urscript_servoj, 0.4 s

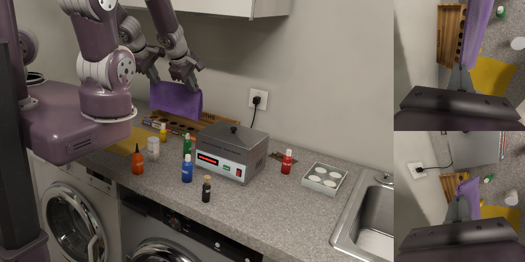R joints -8 -15 55 106 -90 5 7, 454 -158 275, 57 0 -82, -82 0 -57, 4. L joints -33 -13 65 86 -57 22 173, 450 11 271, 56 1 -83, -83 1 -56, 4. Torso joints 895. Base. Camera -429 -777 579, 76 51 -40, 57 -82 5
servoj([-0.1362, -0.2650, 0.9548, 1.8472, -1.5723, 0.0850, 0.1138]) # right
rq_move(243) # right
servoj([-0.5828, -0.2339, 1.1382, 1.5047, -0.9953, 0.3817, 3.0228]) # left
rq_move(244) # left
set_torso([0.895])
set_base([0.000, 0.000, 0.0000])

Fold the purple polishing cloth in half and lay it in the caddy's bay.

servoj([-0.1364, -0.2779, 0.9721, 1.8397, -1.5757, 0.0869, 0.1174]) # right
rq_move(255) # right
servoj([-0.5844, -0.2300, 1.1339, 1.5039, -0.9912, 0.3841, 3.0189]) # left
rq_move(255) # left
set_base([0.000, 0.002, 0.0001])
